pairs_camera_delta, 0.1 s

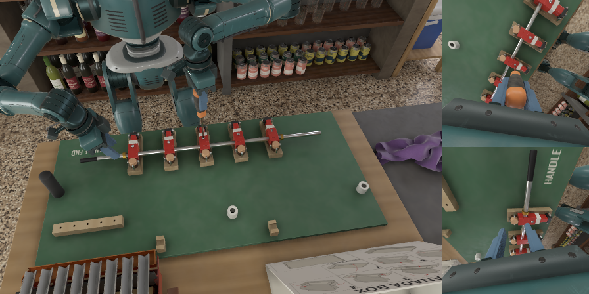R -300 4 889, 30 47 83, -38 -74 55, 39. L -56 -126 883, 0 62 78, -40 -72 57, 29. Base. Camera 1655, 0 -62 -79

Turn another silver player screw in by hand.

R: position x=-21 y=+17 z=-49 rotation rx=+4.7 ry=+6.5 rz=-10.8 grip=+11 | L: position x=+1 y=+2 z=+3 rotation rx=+0.0 ry=+19.1 rz=+24.4 grip=-29
